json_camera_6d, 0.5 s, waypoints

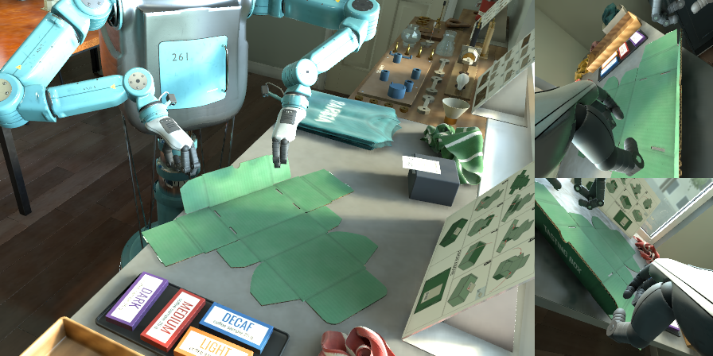R -198 -8 1074, 1 90 43, 74 28 -61, 11, tips 18 29 106, 18 65 107, 6 43 74. L 31 -34 1135, -5 87 49, 21 -47 86, 22, tips 16 -19 107, 17 -68 107, 6 -43 75. Base. Camera 688, 8 -83 -55
{"right": {"position": [-0.198, -0.008, 1.074], "rotation": [0.668, -0.332, 0.666, 0.744, 0.280, -0.607], "gripper": 0.011, "thumb": [0.018, 0.029, 0.106], "index": [0.018, 0.065, 0.107], "middle": [0.006, 0.043, 0.074]}, "left": {"position": [0.031, -0.034, 1.135], "rotation": [-0.977, -0.148, 0.153, 0.206, -0.473, 0.856], "gripper": 0.022, "thumb": [0.016, -0.019, 0.107], "index": [0.017, -0.068, 0.107], "middle": [0.006, -0.043, 0.075]}, "base": [0.000, 0.000, 0.000]}

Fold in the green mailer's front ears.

{"right": {"position": [-0.197, -0.008, 1.074], "rotation": [0.668, -0.331, 0.666, 0.744, 0.280, -0.607], "gripper": 0.011, "thumb": [0.018, 0.028, 0.106], "index": [0.017, 0.066, 0.107], "middle": [0.006, 0.044, 0.074]}, "left": {"position": [0.032, -0.060, 1.163], "rotation": [-0.999, -0.017, -0.035, -0.023, -0.467, 0.884], "gripper": 0.013, "thumb": [0.018, -0.028, 0.106], "index": [0.018, -0.065, 0.108], "middle": [0.006, -0.043, 0.075]}, "base": [0.000, 0.000, 0.000]}
